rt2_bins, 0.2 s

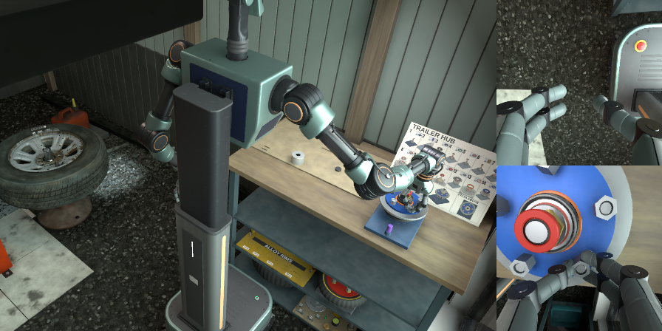R 423 -583 978, 1 0 -100, 17 -98 0, 4, tips 0 -11 147, 12 10 148, -12 10 147. L 104 330 659, -2 12 -99, -8 -99 -12, 30, tips 0 24 145, 12 -23 147, -12 -23 147. Base. Camera -889 -731 2028, 64 45 -62, 61 -79 6

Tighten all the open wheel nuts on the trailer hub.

0 128 128 128 128 128 128 255 128 131 126 128 126 127 128 127 127 128 128 128 128 128 128 195 128 128 128 128 128 128 128 128 128 128 128 128
